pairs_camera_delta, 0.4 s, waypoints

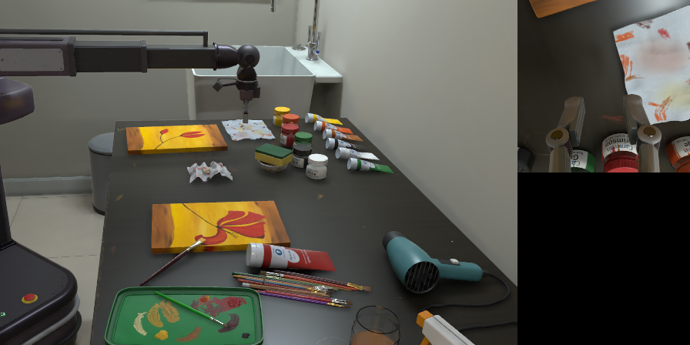R -42 -174 1779, -5 91 41, -3 -41 91, 30. Camera 666, 5 -91 -41

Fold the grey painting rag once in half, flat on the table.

position x=-47 y=-42 z=+95 rotation rx=+0.9 ry=-16.4 rz=-6.7
